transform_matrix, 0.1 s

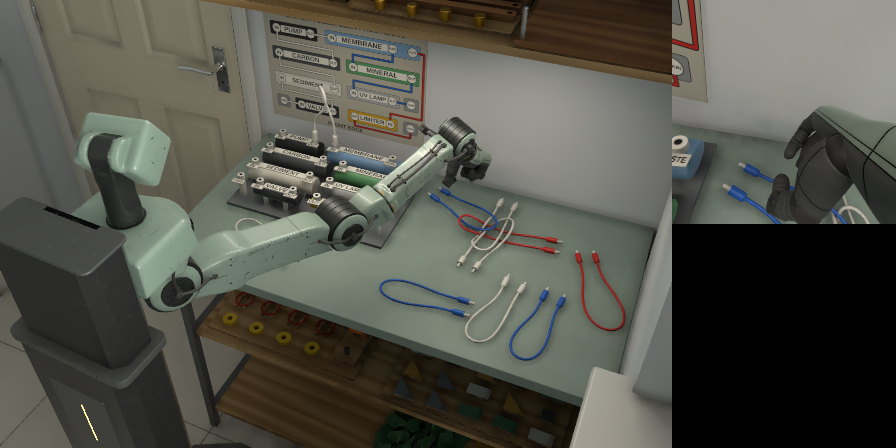R 856 -306 73, 3 23 -97, 95 -32 -5, 13, tips 22 33 129, 23 79 131, 8 52 90, -13 48 80. Base. Camera -627 -809 1249, 65 39 -65, 48 -88 -4
matrix: 0.323 0.946 0.026 0.856 0.919 -0.320 0.232 -0.306 0.228 -0.051 -0.972 0.073; gripper: 0.013; thumb: 0.022 0.033 0.129; index: 0.023 0.079 0.131; middle: 0.008 0.052 0.090; ring: -0.013 0.048 0.080
base: 0.000 0.000 0.000

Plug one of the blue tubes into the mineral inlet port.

matrix: 0.328 0.944 0.030 0.856 0.916 -0.326 0.236 -0.305 0.232 -0.050 -0.971 0.051
